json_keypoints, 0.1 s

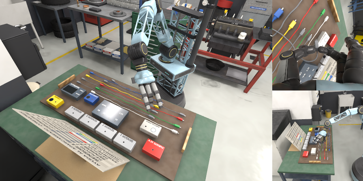R 695 503 116, 10 62 -78, 34 72 61, 5, tips 0 -17 158, 30 95 176, 0 11 160, -30 95 176. Base. Camera 1078 890 704, -44 -58 -68, -83 56 5
{"arm": {"points": [682.7, 428.4, 209.7, 690.6, 493.9, 108.6, 698.9, 511.5, 123.7], "thumb": [0.0, -16.9, 158.2], "index": [30.3, 94.6, 176.1], "middle": [0.0, 11.1, 160.4], "ring": [-30.3, 94.6, 176.1]}, "base": [0.0, 0.0, 0.000]}

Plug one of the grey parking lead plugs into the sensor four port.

{"arm": {"points": [732.7, 397.6, 212.3, 753.4, 460.4, 111.7, 756.1, 476.0, 124.0], "thumb": [0.0, -10.0, 154.2], "index": [30.3, 94.5, 176.1], "middle": [0.0, 1.0, 154.4], "ring": [-30.3, 95.3, 176.0]}}
